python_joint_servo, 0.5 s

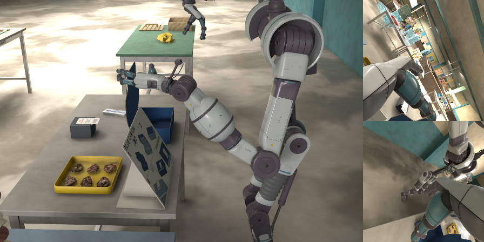R joints 33 113 -34 96 140 -101 -147, 344 -654 450, 21 13 -97, -71 70 -6, 119, tips 21 -14 152, 30 130 154, 6 130 155. L joints 17 13 -3 130 38 -46 84, 633 89 452, 41 -91 11, -91 -40 8, 119, tips 21 13 152, 30 -130 154, 6 -130 154. Torso joints 564. Base. Camera 491 1812 942, -3 -92 -39, -100 3 -1
right.servo_j([0.568, 1.969, -0.601, 1.676, 2.441, -1.757, -2.573])
right.gripper.move(0.119)
right.move_thumb(0.021, -0.014, 0.152)
right.move_index(0.030, 0.130, 0.154)
right.move_middle(0.006, 0.130, 0.155)
left.servo_j([0.296, 0.219, -0.049, 2.262, 0.669, -0.807, 1.470])
left.gripper.move(0.119)
left.move_thumb(0.021, 0.013, 0.152)
left.move_index(0.030, -0.130, 0.154)
left.move_middle(0.006, -0.130, 0.154)
torso.move(0.564)
base.move(0.000, 0.000, 0.000)

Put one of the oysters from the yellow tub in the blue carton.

right.servo_j([0.569, 1.971, -0.602, 1.680, 2.441, -1.755, -2.571])
left.servo_j([0.295, 0.220, -0.048, 2.262, 0.673, -0.805, 1.469])
base.move(0.063, 0.082, 0.165)
